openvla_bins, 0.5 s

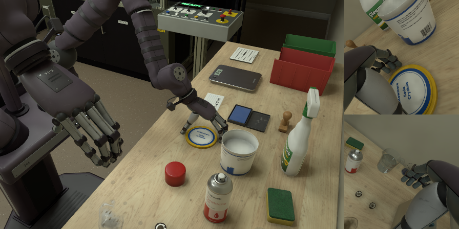R -156 44 498, 0 79 62, 89 29 -36, 114, tips 15 -24 137, 21 109 141, 4 109 141, -13 110 136, -28 111 118. L 107 77 1008, 2 79 61, -95 -16 25, 114, tips 15 28 136, 21 -112 140, 4 -115 139, -13 -112 135, -28 -113 117. Camera 692, 0 -79 -62

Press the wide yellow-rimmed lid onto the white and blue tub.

128 128 128 128 128 128 255 128 128 128 128 128 128 128 128 128 128 128 128 128 128 128 128 128 128 128 128 128 230 128 127 129 128 132 128 128 132 129 128 136 128 129 135 131
